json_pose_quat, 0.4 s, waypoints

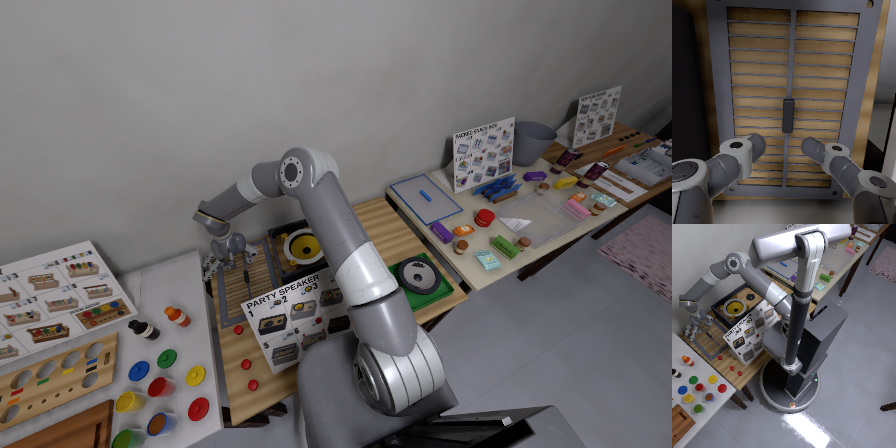R 593 327 123, 0 0 -100, -4 100 0, 34, tips 0 -30 176, 30 124 158, 0 28 178, -30 125 157. Base. Camera 13 132 942, 61 -21 -77, -32 -95 0
{"arm": {"position": [0.593, 0.327, 0.123], "rotation": [0.002, 0.018, -1.000, 0.001], "gripper": 0.034, "thumb": [0.000, -0.030, 0.176], "index": [0.030, 0.124, 0.158], "middle": [0.000, 0.028, 0.178], "ring": [-0.030, 0.125, 0.157]}, "base": [0.000, 0.000, 0.000]}

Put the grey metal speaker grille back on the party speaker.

{"arm": {"position": [0.595, 0.334, 0.028], "rotation": [-0.002, 0.024, -1.000, -0.001], "thumb": [0.000, -0.031, 0.176], "index": [0.030, 0.125, 0.157], "middle": [0.000, 0.027, 0.178]}}
